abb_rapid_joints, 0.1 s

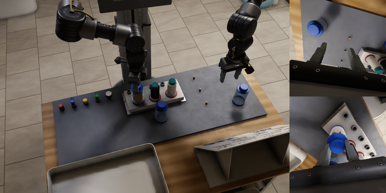R joints 96 7 -109 98 -71 4 112, 487 -55 168, 0 0 -100, -93 36 0, 37. L joints 106 40 -120 94 -70 11 -31, 549 348 209, 0 0 -100, 10 -99 0, 58. Torso joints 862. Base. Camera 1305 -131 1200, -59 8 -81, 16 99 -3
T_ROB_R: MoveAbsJ [96.0,6.6,-108.9,97.7,-71.4,3.5,111.6], vmax, fine, tool0;
T_ROB_R: g_MoveTo 37.0;
T_ROB_L: MoveAbsJ [106.2,40.1,-120.3,94.1,-69.6,10.7,-31.3], vmax, fine, tool0;
T_ROB_L: g_MoveTo 57.9;
Set_torso [861.9];
Set_base [0.0,0.0,0.0];

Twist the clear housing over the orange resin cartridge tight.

T_ROB_R: MoveAbsJ [96.1,6.6,-108.8,97.8,-71.5,3.5,112.2], vmax, fine, tool0;
T_ROB_R: g_MoveTo 50.0;
T_ROB_L: MoveAbsJ [106.2,40.1,-120.3,94.2,-69.6,10.7,-31.3], vmax, fine, tool0;
